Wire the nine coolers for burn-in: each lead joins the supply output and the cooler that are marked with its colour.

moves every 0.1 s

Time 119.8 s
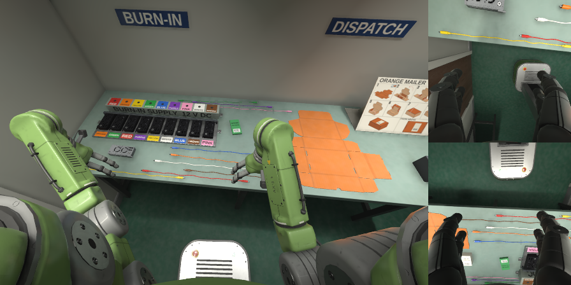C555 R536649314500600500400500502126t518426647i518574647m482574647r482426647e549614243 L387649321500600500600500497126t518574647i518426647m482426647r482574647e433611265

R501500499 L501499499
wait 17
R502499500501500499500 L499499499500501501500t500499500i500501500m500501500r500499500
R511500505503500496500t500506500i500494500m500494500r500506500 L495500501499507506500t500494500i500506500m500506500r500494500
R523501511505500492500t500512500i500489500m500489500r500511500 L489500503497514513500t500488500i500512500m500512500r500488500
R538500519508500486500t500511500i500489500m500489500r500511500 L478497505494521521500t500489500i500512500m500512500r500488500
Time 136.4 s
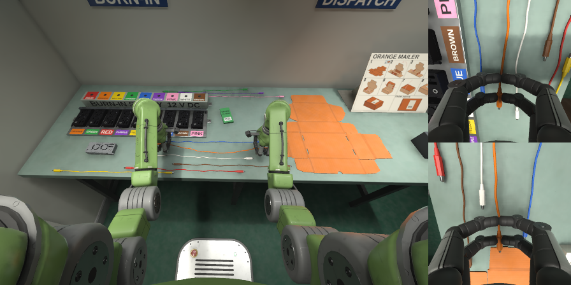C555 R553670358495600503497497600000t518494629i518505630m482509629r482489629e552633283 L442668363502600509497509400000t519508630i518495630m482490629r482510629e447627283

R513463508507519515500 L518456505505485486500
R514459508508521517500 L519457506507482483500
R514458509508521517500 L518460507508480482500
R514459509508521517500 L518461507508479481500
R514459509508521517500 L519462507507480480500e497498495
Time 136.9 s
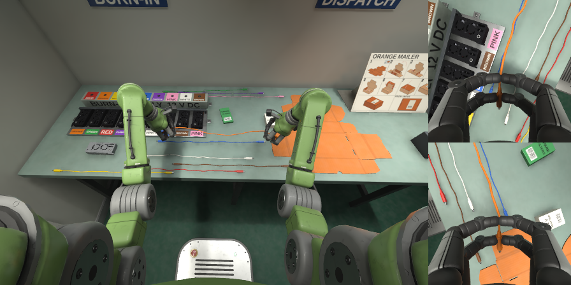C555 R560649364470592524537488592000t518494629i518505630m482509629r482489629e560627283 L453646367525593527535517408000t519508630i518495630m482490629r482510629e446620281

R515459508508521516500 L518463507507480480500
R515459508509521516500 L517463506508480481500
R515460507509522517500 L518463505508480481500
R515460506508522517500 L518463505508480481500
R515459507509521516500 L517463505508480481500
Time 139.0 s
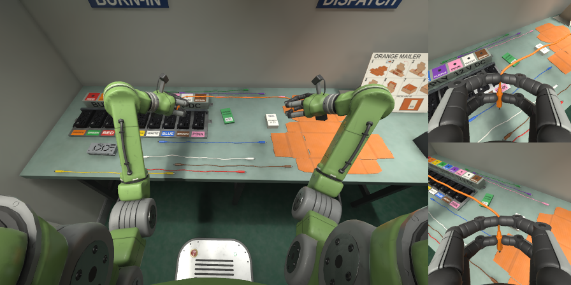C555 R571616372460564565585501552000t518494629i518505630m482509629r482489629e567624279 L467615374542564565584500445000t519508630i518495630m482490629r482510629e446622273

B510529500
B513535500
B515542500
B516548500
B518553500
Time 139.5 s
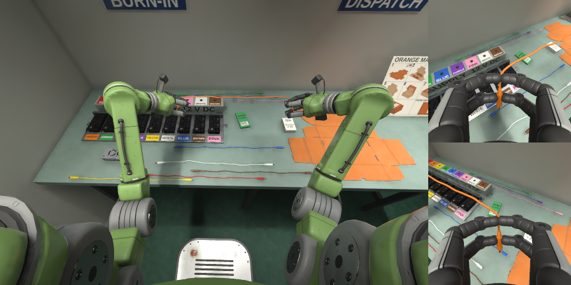C555 R571616372460564565585501552000t518494629i518505630m482509629r482489629e571624277 L467615374542564564584500445000t519508630i518495630m482490629r482510629e450622271

B521557500
R498499499 B522560500
B522563500
B523566500
B523566500
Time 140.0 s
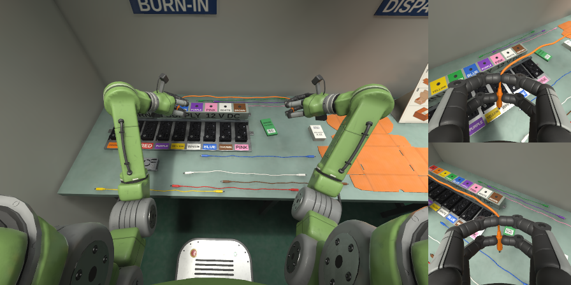C555 R572616372460564565585500552000t518494629i518504630m482509629r482489629e572624277 L468615374542564564584500445000t519508630i518495630m482490629r482510629e451622271

B523566500
B523565500
B523563500
B521559500
B520555500
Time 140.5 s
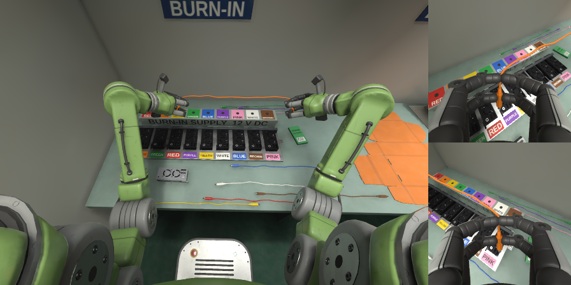C555 R572615371460565565585500552000t518494629i518504630m482509629r482489629e573624277 L468616373542564564584500445000t519508630i518495630m482490629r482510629e451622271

B518551500
B516545499
B514539500
B512533500
B509526500
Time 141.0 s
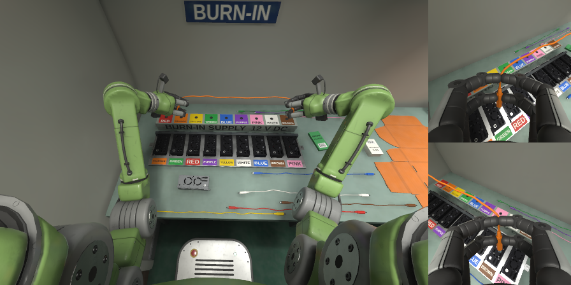C555 R572615371460564565586500552000t518494629i518504630m482509629r482489629e570624278 L468615373542564564584500445000t519508630i518495630m482490629r482510629e448622272

B506518500
B503510500
hold
hold
hold
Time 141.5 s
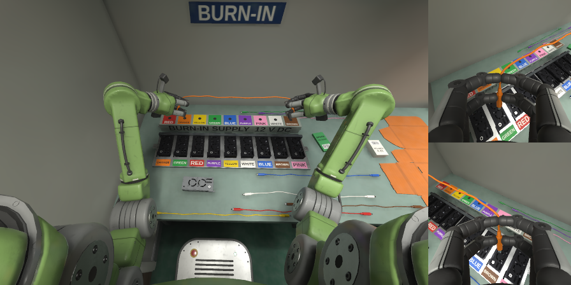C555 R572615371460564565586500552000t518494629i518504630m482509629r482489629e568624278 L468615373542564564584500445000t519507630i518495630m482490629r482510629e447622272

hold
hold
hold
hold
hold
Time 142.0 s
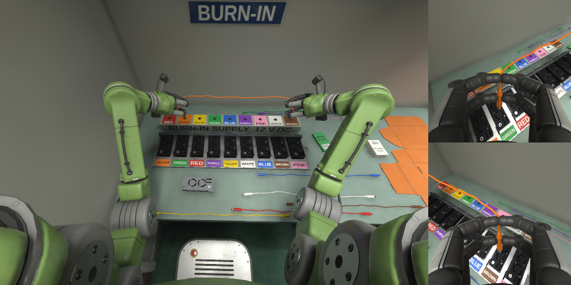C555 R572615371460564565585500552000t518494629i518504630m482509629r482489629e569624278 L468615374542564564584500445000t519507630i518495630m482490629r482510629e448622272

hold
hold
hold
R488501502501500501500 L497501497
R475503506502499502500 L495503495499501501500
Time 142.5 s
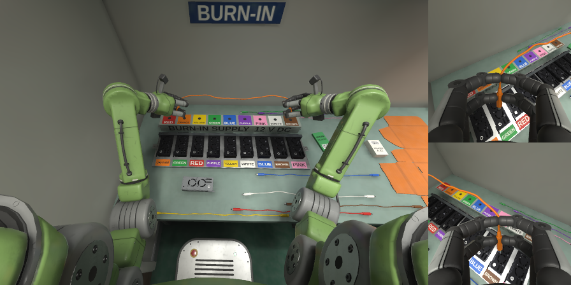C555 R568616373459563566585501552000t518494629i518504630m482509629r482489629e568625278 L467616373542564564584500445000t519507630i518495630m482490629r482510629e447622272

R460506509504498502500 L493506492
R448508512506498503500 L491508490498502501500
R444509513506498504500 L490509489498502501500
R443510514506497504500 L491508489498502501500
R444509514506497504500 L492509488498502502500
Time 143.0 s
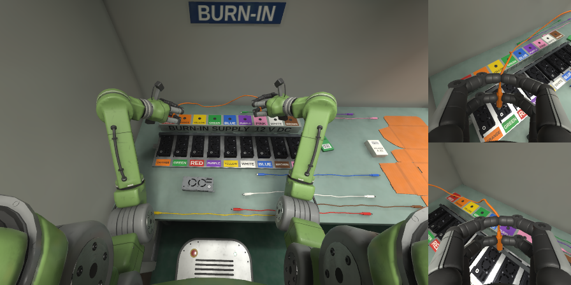C555 R543620379453555569583501556000t518494629i518504630m482509629r482489629e558631276 L463620369543567561582500443000t519507630i518495630m482490629r482510629e446623269

R444509514506498505500 L491509489498502502500
R444509513506498505500 L491508489498502501500
R444509513506497504500 L491508489498502501500
R444509514506497504500 L491508489498501502500
R444509514506498504500 L491509489498501502500
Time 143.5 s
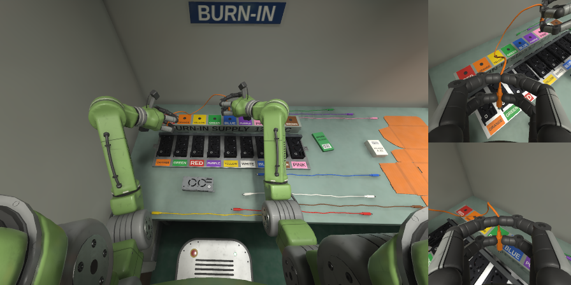C555 R512625388446544572580501560000t518494629i518504630m482509629r482489629e548634275 L458625363542570557580500440000t519507630i518495630m482490629r482510629e446624264

R444510514506498505500 L491508489498502501500
R444510514506498505500 L491508489498502501500
R444509514506497504500 L491509489498502502500
R444509514507497504500 L492509489498502502500
R445512513507498505500 L492508489498502502500
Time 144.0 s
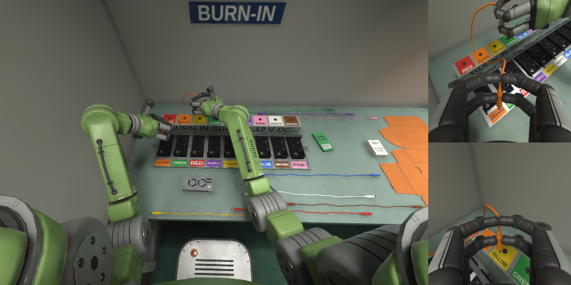C555 R481631396440532573577500564000t518494629i518504630m482509629r482489629e539634279 L453630357542573553578500437000t519507630i518495630m482490629r482510629e446625261

R449515512508498507500 L492508489498502501500
R464517508510498508500 L494507490498502501500
R481520503510499509500 L495505493
R489521501510499509500 L496504494499501501500
R491521502510500508500 L497504493499501501500
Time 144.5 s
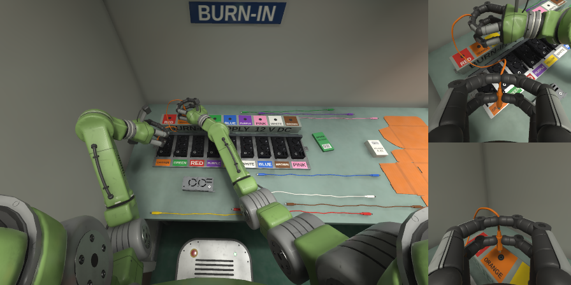C555 R462642400434508575575500566000t518494629i518504630m482509629r482489629e533635282 L449635352542576550576500435000t519507630i518495630m482490629r482510629e446625258

R493523505507501506500 L497503494499501501500
R495521507504501503500 L497503495
R497512506 L498502496
R498506503
L500499498
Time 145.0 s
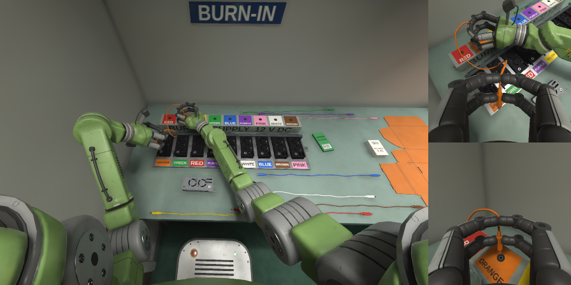C555 R460650403435502576576500565000t518494629i518504630m482509629r482489629e531633286 L448636351542576549576500434000t519507630i518495630m482490629r482510629e446626257

hold
hold
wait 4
R502498499 L502499499
L502499500
hold
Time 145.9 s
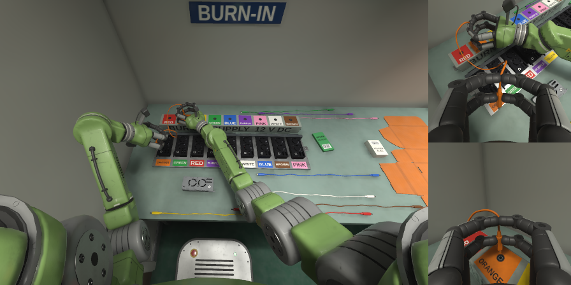C555 R460649404435502576576500565000t518494629i518504630m482509629r482489629e531633286 L448636351542576549576500434000t519507630i518495630m482490629r482510629e446625257

L501499499
hold
hold
R501503500
R501506501
R501506500
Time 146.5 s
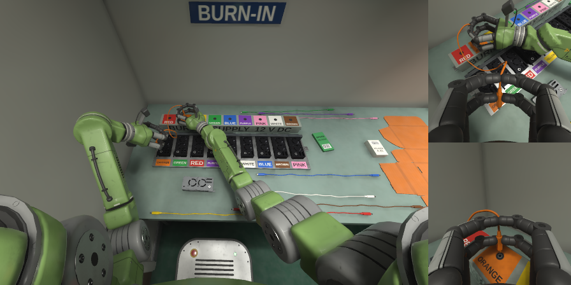C555 R460651404435502576576500565000t518494629i518504630m482509629r482489629e530633287 L448636351542576549576500434000t519507630i518495630m482490629r482510629e446625257

R501505499
R501506499
R501504499
R501505498
R501508498
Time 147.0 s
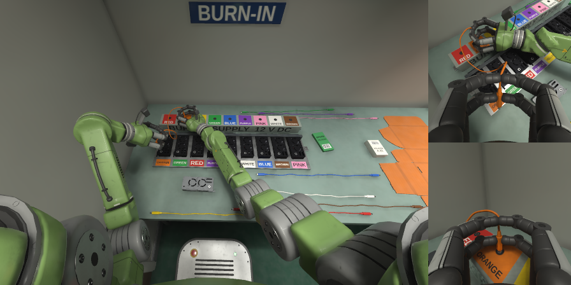C555 R460655404435502576576500565000t518494629i518504630m482509629r482489629e530632288 L448636351542576549576500434000t519507630i518495630m482490629r482510629e446626257

R501509498
R502510498
hold
hold
hold
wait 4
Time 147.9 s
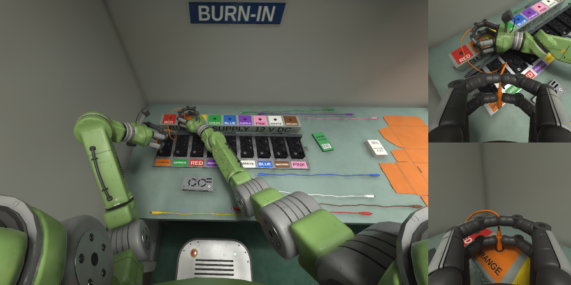C555 R460656404435501576576500565000t518494629i518504630m482509629r482489629e529631290 L448636351542576549576500434000t519507630i518495630m482490629r482510629e446626258

R502512497
R502519496
R503521496
hold
R501510498
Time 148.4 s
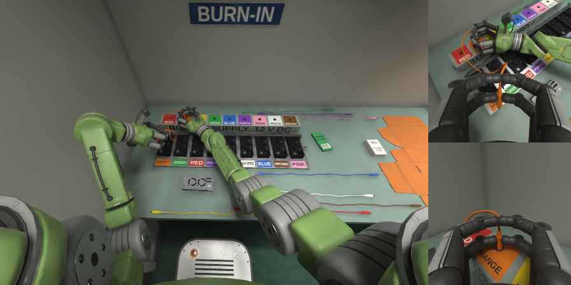C555 R460657406434500576576499566000t518494629i518504630m482509629r482489629e528630293 L448636352542576549576501434000t519507630i518495630m482490629r482510629e445626259

R501499500i500474478m500475481 L500502503499500500500
R501497500t500511492i500482486m500482488r500519488 L500501502
R501497499t500498498i500499496m500496497r500505497
Rt500489501i500512500m500508501r500494501
Rt500488502i500515502m500510502r500492502
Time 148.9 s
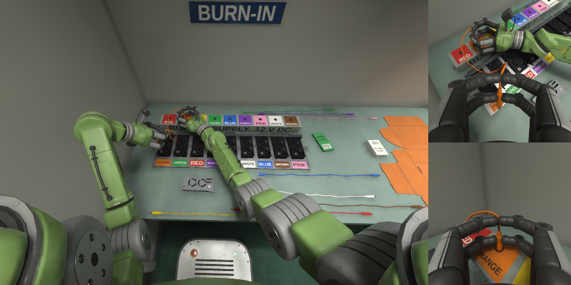C555 R460656404435502576576500565000t518490629i518507629m482510629r482488629e530632288 L448636351542577548575500434000t519507630i518495630m482490629r482510629e446625257

Rt500489502i500515502m500510502r500492502
Rt500496500i500507501m500505501
Ri500502500m500501500r500499500
R502498498t500501500i500499500
R506495493
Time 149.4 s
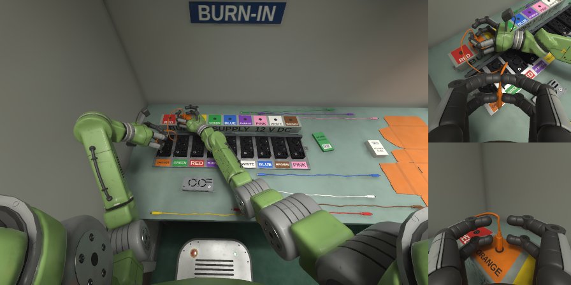C555 R460656404435502576576500565022t518481630i518519630m482519631r482481631e530632288 L448636351542577548576500434000t519507630i518495630m482490629r482510629e446625257

R511490489
R513481489499500499500
R514473492498499498500 L502499499
R513467495498500498500 L503499499
R512464498497500497500 L503499499
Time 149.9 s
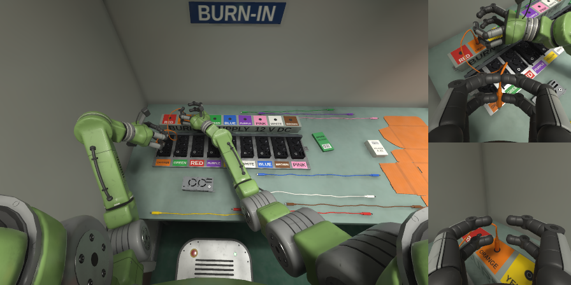C555 R466645400434505575575500566021t518481631i518518631m482518630r482481630e535637280 L449636351542577548575500434000t519507630i518495630m482490629r482510629e446625257

R511463499495500497500e504500500 L503499499
R511463498495500496500e502499503 L503500499501500500500
R510463497494500495500e501496505 L501501499504498498500
R509462497494500495500e499492509 L499502500509497494500
R508462497494500495500e498491513 L496505500515495490500e502507491
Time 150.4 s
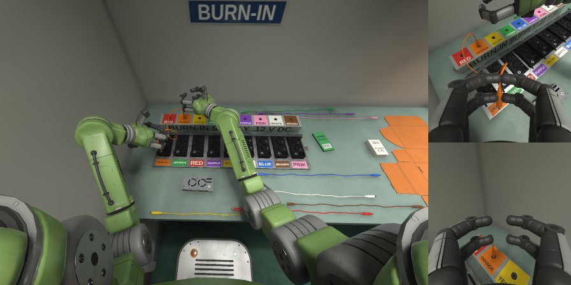C555 R472624399435518574575499566021t518481631i518518631m482518630r482481630e536635282 L449636351544572554577501436000t519507630i518495630m482490629r482510629e447628254

R508462496494500495500 L494507500519493487500
R509462495493501495500 L492509499522492486500
R510464492492501494500 L491508499522492486500
R512469487491503493500 L491509500522492486500
R516475482489505492500 L489511501522492486500
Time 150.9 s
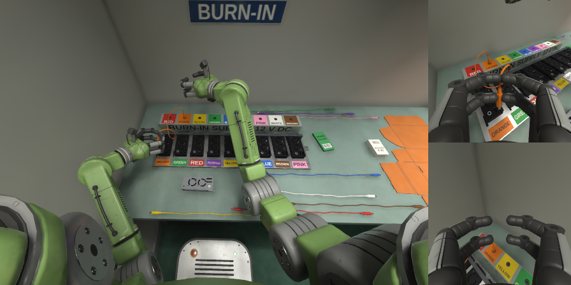C555 R477605395440535572577500564021t518481631i518518631m482518630r482481630e534627289 L445639353549533581585502448000t519507630i518495630m482490629r482510629e454636238

R518482476488507491500 L484520500521490487500
R519489474488509491500 L481528500519488489500
R516494477490508493500 L489529503513489493500
R511497484493505495500 L499524507506491498500
R506499490496503497500 L504516507501494500500
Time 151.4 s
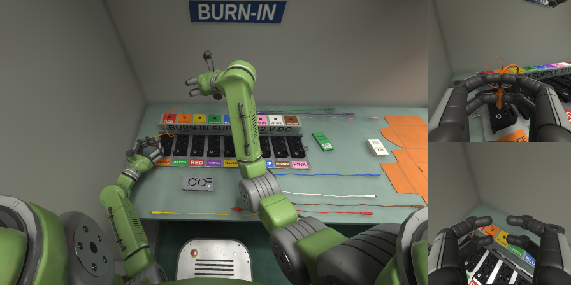C555 R487600384456555571585500553021t518481631i518518631m482518630r482481630e532622290 L438651355535502594594500465000t519507630i518495630m482490629r482510629e459640233

R504500494497502498500 L504508505500497500500
L502503502
hold
R500499498
L501499499
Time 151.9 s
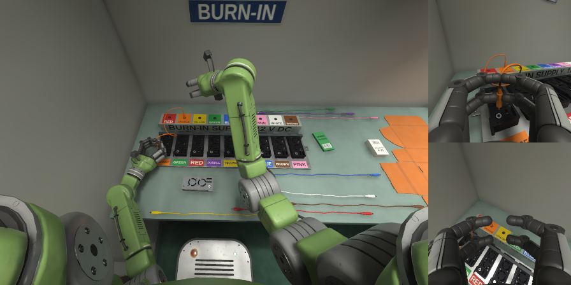C555 R487600383458557570586500551021t518481631i518518631m482518630r482481630e532621290 L439653357533502594594500467000t519507630i518495630m482490629r482510629e458641232

hold
hold
L501505500500500501500
L501510500500500502500
L500510500
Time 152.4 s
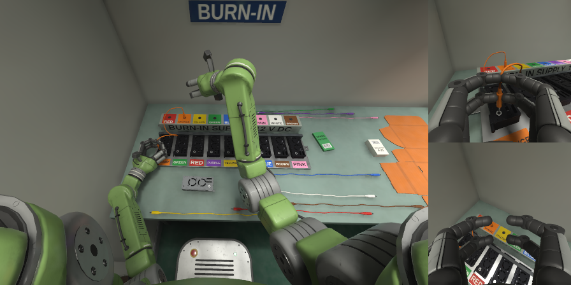C555 R487600383458557570586500551021t518481631i518518631m482518630r482481630e531621290 L439656357533503594594502467000t519507630i518495630m482490629r482510629e458641233

L500507500
L501505499
L501504499
L501505499
L500507499
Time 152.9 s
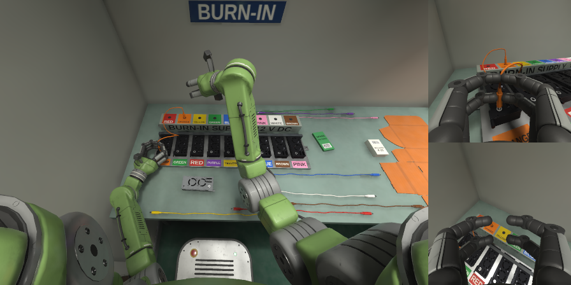C555 R487600383458557570586500551021t518481631i518518631m482518630r482481630e531621290 L439659357533502594594502467000t519507630i518495630m482490629r482510629e457642233

L500507499
L501507498
hold
hold
hold
L501508499
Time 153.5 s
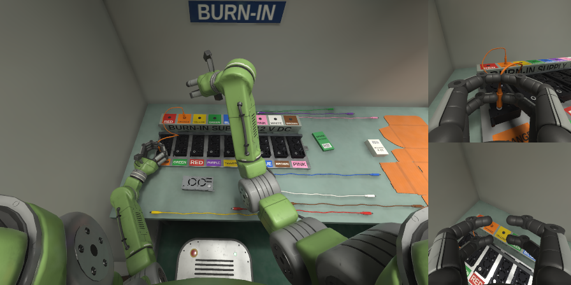C555 R487600383458557570586500551021t518481631i518518631m482518630r482481630e531621291 L439660358533502594594502467000t519507630i518495630m482490629r482510629e457642234

L501509498
L501511497
L501512498
L501512498
L501511498
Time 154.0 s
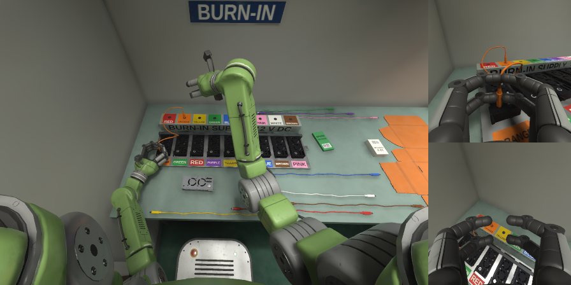C555 R487600383458557570586500551021t518481631i518518631m482518630r482481630e531621291 L439661358533502595594502467000t519507630i518495630m482490629r482510629e457642234

L501512498
hold
hold
R506500500 L501505499
R515500499 L501500499t500482486i500527477r500475481
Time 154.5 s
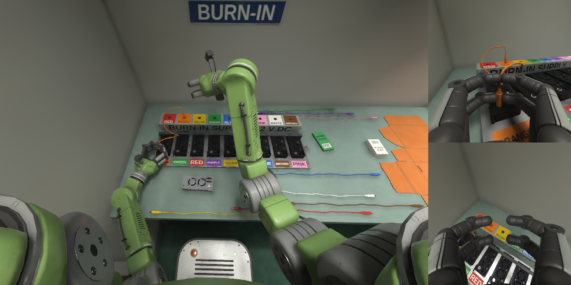C555 R489600383458557571586500551021t518481631i518518630m482518630r482481630e532622291 L439661357533503594595502467000t519507630i518495630m482490629r482510629e457642234

R525500497499500499500 L501499499500500500500t500488491i500519484m500519487r500481487
R534500494 L501497498500500500500t500500497i500502495m500504496r500496496
R537499493499500499500 L498487489497501501500t500509500i500488500m500493501r500507501
R537499493 L496475481493503503500t500511501i500486500m500491501r500509501
R537499492498500500500 L500459486486506506500t500511502i500486502m500491501r500510502
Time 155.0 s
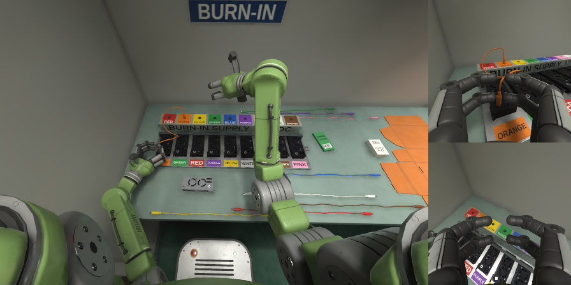C555 R508600379459559569586500551021t518481631i518518631m482518630r482481630e541623288 L438654352536512593593502464015t519516630i518485630m482484630r482516630e460640231

R537499492 L509453497479509507500t500504501i500493501m500496501r500505501
R537500494499500499500 L523452509480510507500i500498500r500501500
R537501495499500498500 L536454516485510505500r500499500
R536500494498500499500e517500501 L544457519489508504500i500501500
R536500493 L548458519490506504500
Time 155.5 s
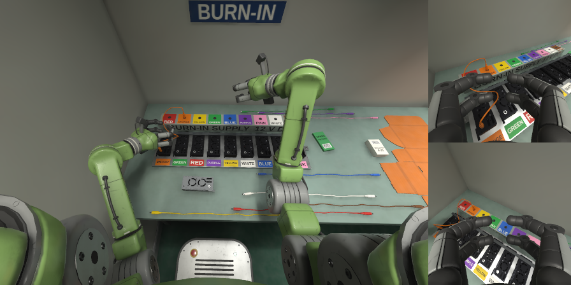C555 R528600376459561568586500551021t518481631i518518631m482518630r482481630e550623287 L455630359546542578586499449021t519518631i518482630m482482630r482518630e452633241

R537499493499500499500 L549459519491505504500
R537499493 L549459519492504505500
R536500493498500499500 L548460518492504505500
R536500494 L548459519492504504500
R536500494499500499500 L547460519492504505500
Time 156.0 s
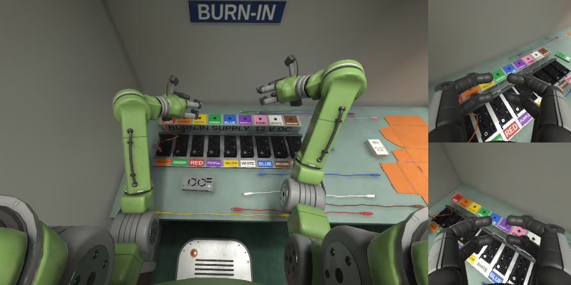C555 R548600373460563566586500552021t518481631i518518631m482518630r482481630e560621285 L482609369547558566582498443020t519518631i518482630m482482630r482518630e450622264

R534499494499500499500 L544463517493504505500
R521499495 L528476509496502502500
L509491502
R498499498
hold
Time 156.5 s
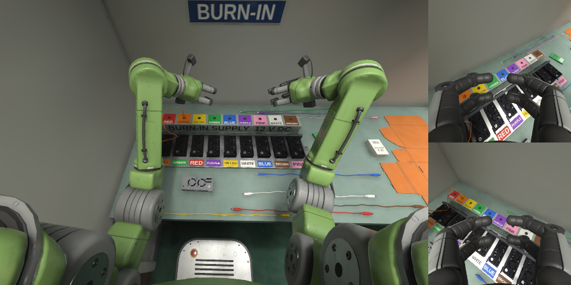C555 R555600371460564566586500552021t518481631i518518631m482518630r482481630e564620284 L492600373547563562581498441020t519518631i518482630m482482630r482518630e454612276

L498500499500500500500
hold
R500500500
R499501500
hold
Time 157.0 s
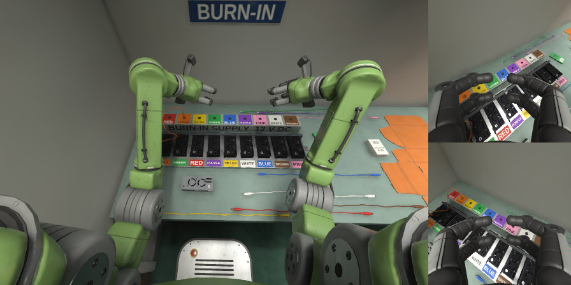C555 R555601372460564566586500552021t518481631i518518631m482518630r482481630e563620284 L491601373546563562581498441020t519518631i518482630m482482630r482518630e454612276

hold
hold
hold
R500499499 B499497500
B496488500
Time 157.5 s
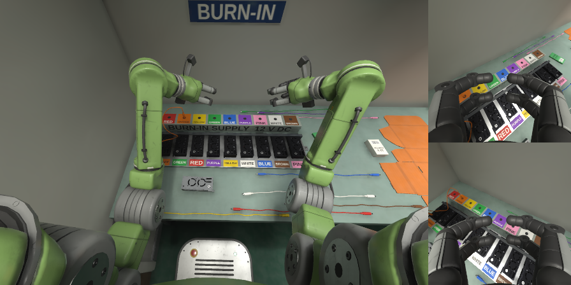C555 R555601372461564566586500552021t518481631i518518631m482518630r482481630e564620284 L492601373547563562581498441020t519518631i518482630m482482630r482518630e455612276

B491476501
B487465501
B484455500
B481448500
B480444501
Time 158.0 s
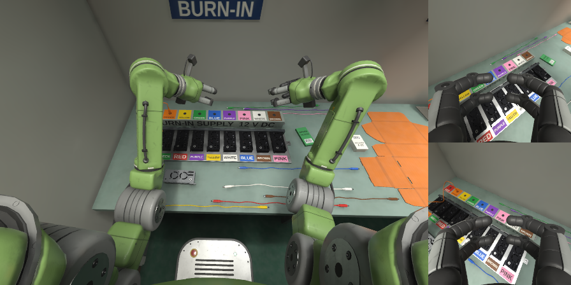C555 R555601372461564566586500551021t518481631i518518631m482518630r482481630e561620285 L492601373546563562581498441020t519518631i518482630m482482630r482518630e452612278

B480444501
B481447501
B483452501
B486460501
B489471501
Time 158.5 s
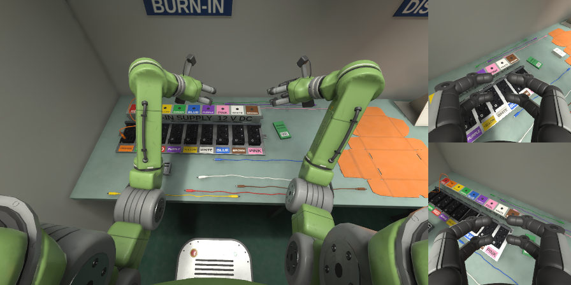C555 R554601372460564566586500552021t518481631i518518631m482518630r482481630e560620285 L491600373546563562581499441020t519518631i518482630m482482630r482518630e451612278

B493483500
hold
hold
hold
hold
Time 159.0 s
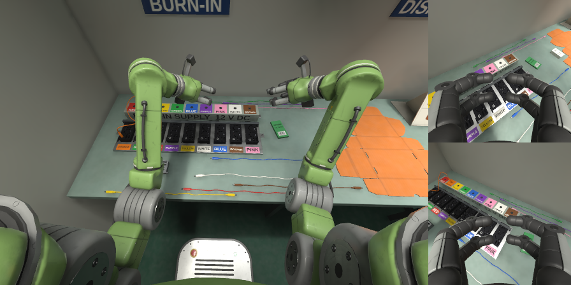C555 R555601372461564566586500552021t518481631i518518631m482518630r482481630e565620284 L491601373547563562581498441020t519518631i518482630m482482630r482518630e456612276

hold
hold
hold
hold
hold
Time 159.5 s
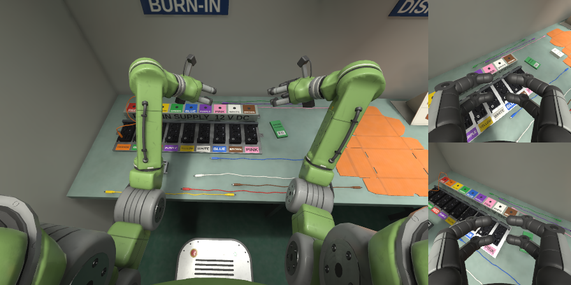C555 R555601372460564566586500551021t518481631i518518631m482518630r482481630e563620284 L491601373546563562581498441020t519518631i518482630m482482630r482518630e454612277

hold
R508505495499497498500 L505506495499503503500
R520512490497494495500 L512513489497507506500
R532520484495490491500 L520522483495510509500
R541526479494487489500 L525529478494513512500
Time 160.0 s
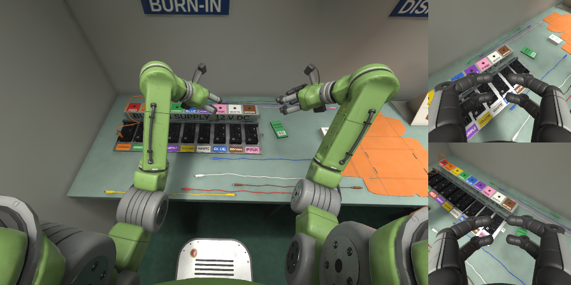C555 R563606368460570559581496559021t518481631i518518631m482518630r482481630e567619283 L496607369546570555575502434020t519518631i518482630m482482630r482518630e456612276

R544529477493486488500 L526531475494515514500
R543530476493486488500 L526531474494515513500
R542530475493486488500 L524531473494514513500
R541529473493486488500 L523531472493514513500
R541529471493487487500 L523531471493514512500
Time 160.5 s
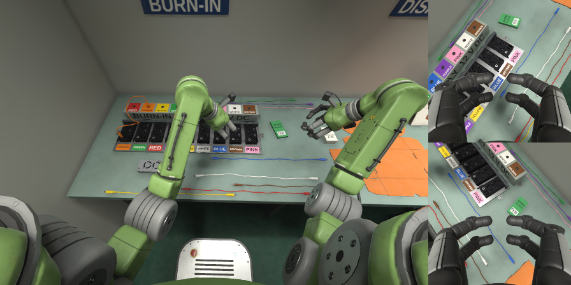C555 R589625353464586538558489581021t518481631i518518631m482518630r482481630e573614277 L511626353537587532550510414020t519518631i518482630m482482630r482518630e461612272

R540529469493487488500 L523530470494513512500
R539529468493487488500 L522530469494513512500
R539529468493487488500 L522530469494513511500
R539529469493487488500 L521530469494513511500e512506497
R539530468493487488500 L521530468494513511500
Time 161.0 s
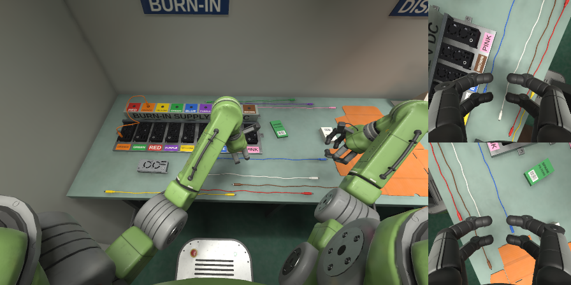C555 R609640337475595520536489593021t518481631i518518631m482518630r482481630e576609272 L522642337524596516528509404020t519518631i518482630m482482630r482518630e467614270

R540529468493488488500 L521530468494512511500
R540529468493488488500 L521529468495512511500
R540530468494487487500 L520531468495513511500
R540531469494487488500 L518532470494512510500
R536535473494490490500 L510536477495509508500
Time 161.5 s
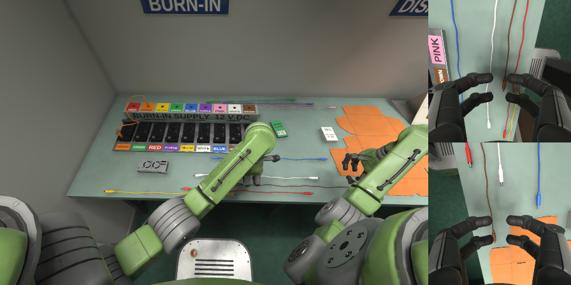C555 R634659318493600503508497600021t518481631i518518631m482518630r482481630e581620270 L534661319503600502502502400020t519518631i518482630m482482630r482518630e475615268

R531539479496492491500 L501538485497506505500
R523534488 L494531492499503502500
R515524496500499497500 L489520497
R509514499500500498500 L490511499
R505507500 L493506499
